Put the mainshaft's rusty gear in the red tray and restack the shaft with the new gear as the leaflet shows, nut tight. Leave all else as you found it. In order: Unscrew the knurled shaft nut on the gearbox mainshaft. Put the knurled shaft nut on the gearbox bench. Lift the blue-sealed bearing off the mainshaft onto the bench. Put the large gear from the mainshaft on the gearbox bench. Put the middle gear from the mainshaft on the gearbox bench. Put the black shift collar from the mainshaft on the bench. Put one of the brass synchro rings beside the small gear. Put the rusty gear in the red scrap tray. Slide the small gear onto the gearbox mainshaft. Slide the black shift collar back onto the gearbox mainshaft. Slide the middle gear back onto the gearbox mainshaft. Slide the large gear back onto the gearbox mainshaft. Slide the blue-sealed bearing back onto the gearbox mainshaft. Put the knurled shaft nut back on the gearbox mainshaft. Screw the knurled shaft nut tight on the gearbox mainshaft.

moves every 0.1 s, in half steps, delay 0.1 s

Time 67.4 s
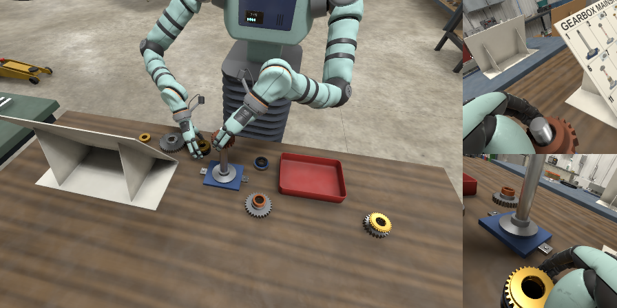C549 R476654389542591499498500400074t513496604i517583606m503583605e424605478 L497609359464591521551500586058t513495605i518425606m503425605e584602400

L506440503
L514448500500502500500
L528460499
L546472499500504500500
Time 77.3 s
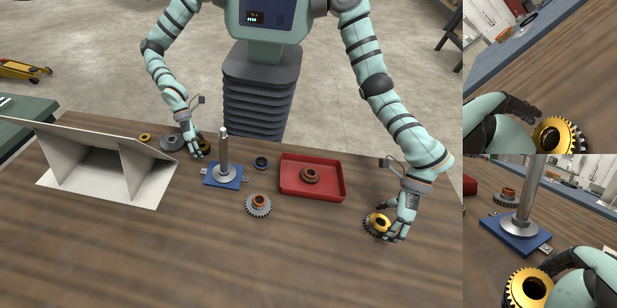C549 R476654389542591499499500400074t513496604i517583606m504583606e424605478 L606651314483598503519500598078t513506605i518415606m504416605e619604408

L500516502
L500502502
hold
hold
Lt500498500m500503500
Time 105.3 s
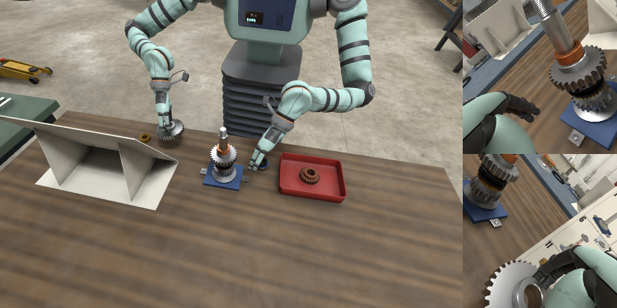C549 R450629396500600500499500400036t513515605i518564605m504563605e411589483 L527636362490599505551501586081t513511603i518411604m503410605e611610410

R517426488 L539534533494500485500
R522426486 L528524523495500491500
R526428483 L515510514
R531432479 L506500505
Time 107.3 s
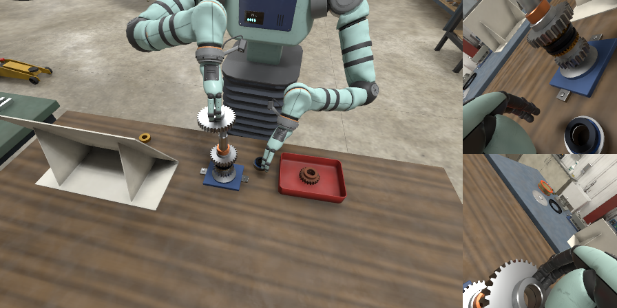C549 R495593361500600501499501400036t513515605i518564605m504563605e440572427 L535643367499600500551500586081t513511603i518411604m503410605e616612415

R511502495
hold
hold
hold
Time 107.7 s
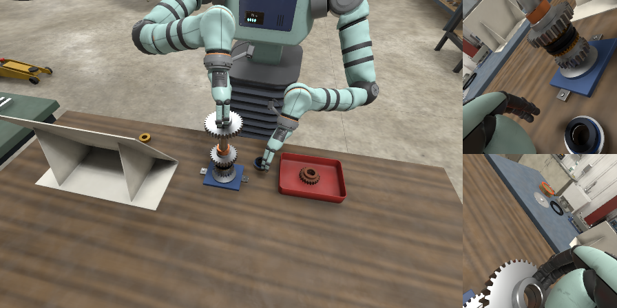C549 R497594359500600500499500400036t513515605i518564605m504563605e441572426 L535643367499600500551500586081t513511603i518411604m503410605e616612415

hold
hold
hold
L500498504
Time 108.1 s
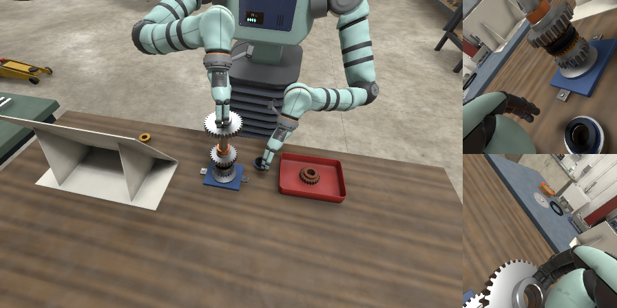C549 R497594359500600500499500400036t513515605i518564605m504563605e441572426 L535643367499600500551500586081t513511603i518411604m503410605e616612415

hold
hold
R500490504
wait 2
R500492504t503536486m500488496
hold
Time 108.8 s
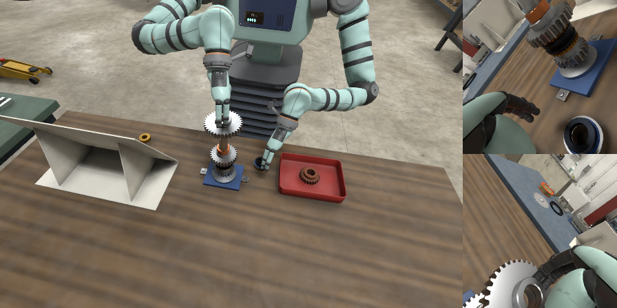C549 R497594359500600500499500400036t513515605i518564605m503563605e441572426 L535644367499600500551500586081t513511603i518411604m503410605e616612415

hold
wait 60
R500504504 L485504510t500490501i500509501m500505500
R500516504 L472516519
R498524504 L472528519500500498500i500507501m500506500
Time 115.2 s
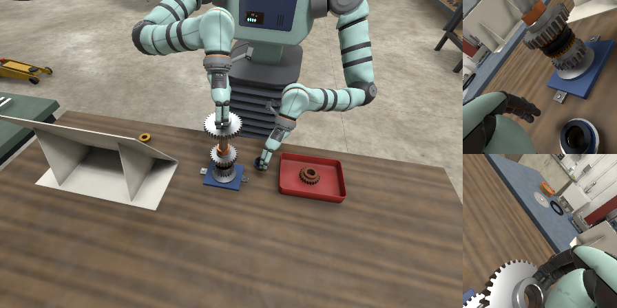C549 R497597359500600500499500400036t513515605i518564605m503563605e441574427 L532646369499600500551500586075t513503604i518418605m503414605e613613416

R498528502 L478538516m500505500
R502536504 L489538511t500498500i500502500m500501500
R504542504 L497530506t499500500i500501500m500504500
R502544502 L502514504t500501500m500503500
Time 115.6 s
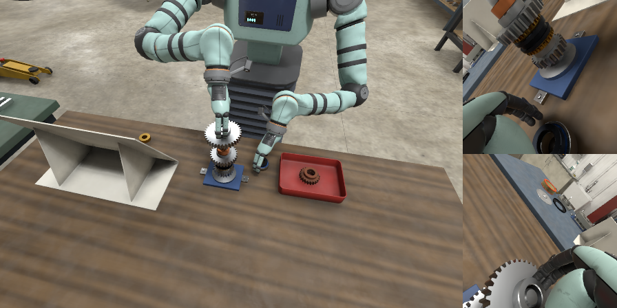C549 R497606360500600500499500400036t513515605i518564605m503563605e441580429 L529654371500600500551500586068t513500604i518421605m503418605e610616418

R500536502 L500502502
R500526502
R500516502
R500506502
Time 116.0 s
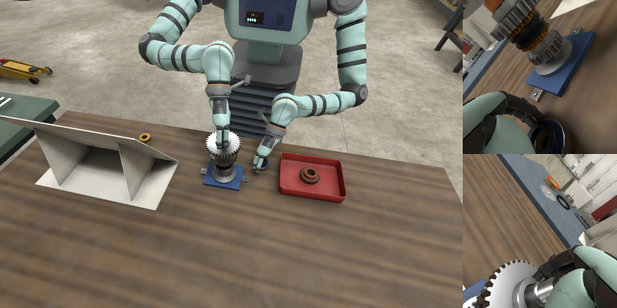C549 R497614359500600500499500400036t513515605i518563605m503563605e442584431 L529655371500600500551500586068t513501604i518421605m503420605e610616419

hold
Rm501489498
hold
R500498502t502528491i499481495m501491498 Lt500496500i500504500m500503500
Rt500510498i499493499m500497499 Lt500490500i500510500m500509500
Rt500499500i500501500m500500499 Lt500486500i500513500m500512500
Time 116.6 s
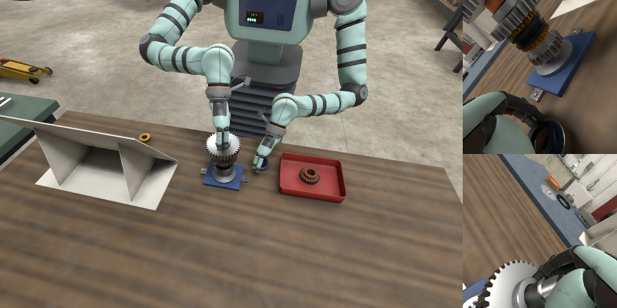C549 R497615359500600500499500400036t513515605i518564605m504563606e442584431 L529655371500600500551500586065t513500604i518423605m503422605e610616419

Rt500499500i500501500m500501499 Lt500487500i500513500m500512500
Rt500499500i500502500m500502500 Lt500488500i500501500m500512500
R500496504t500499500i500502500m500503500 Lt500491500i499505500m500501500
Rt500495500i500506500m500506500 Lt501481498i499512499m500503499
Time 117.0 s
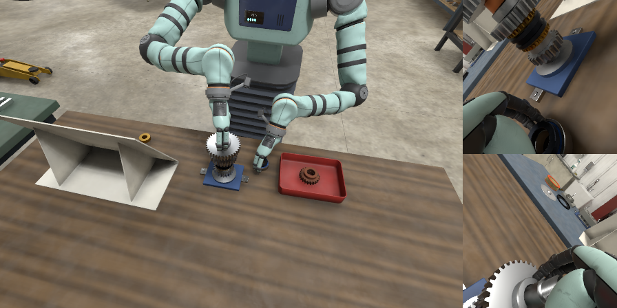C549 R497615359500600500499500400041t513512605i518566605m503565605e441584431 L529655371500600500551500586048t513492605i518430605m503432606e610616418

Rt500490499i500510500m500510500 Lt502473495i499518498m500506498
Rt500491500
Rt500495500i500504500m500504500 Lt502473494i499519497m501509498
R498496502t500499500
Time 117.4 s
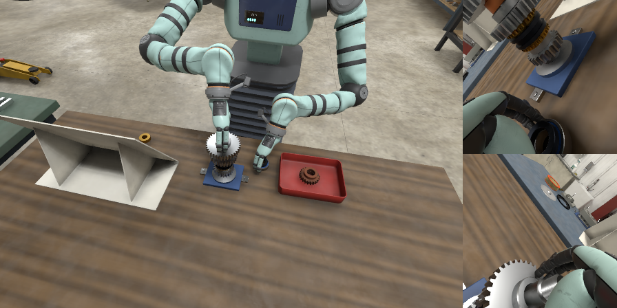C549 R497615360500600500499500400057t512505604i518574606m503574605e441584431 L529655371500600500551500586046t513490605i518431606m503431605e610616419

R484490502 L502494502
R465482504 L502492502
R449478506 L500488502
R438476511 L498484502
